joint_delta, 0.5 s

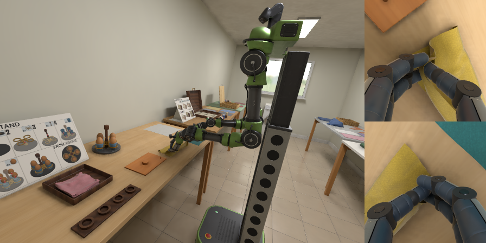R joints -21 -17 103 17 -23 142, 482 -79 869, 48 1 -88, -67 -65 -37, 0, tips 0 -2 144, 12 -2 146, -12 2 148. L joints 0 -16 102 47 -35 106, 507 172 869, 47 -1 -88, 67 -64 37, 0, tips 0 2 146, 12 -4 146, -12 -6 147. Torso joints 728. Base. Camera 26 1184 1381, 37 -89 -26, -91 -41 11

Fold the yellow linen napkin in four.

R481483466528583440500t500520488i500483490m500479488 L504478467623551336500t500475485i500520489m500520489 B500500500
